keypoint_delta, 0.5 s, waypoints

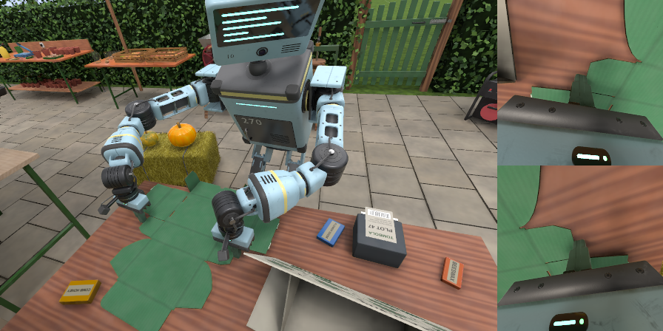R -451 645 546, 0 100 0, -92 0 40, 0. L -91 645 388, 0 100 1, -92 0 40, 0. Base. Camera 657, -5 62 79, 100 9 0

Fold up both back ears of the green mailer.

R504479496501500500501500500 L495481499494499503502500499 B500500500
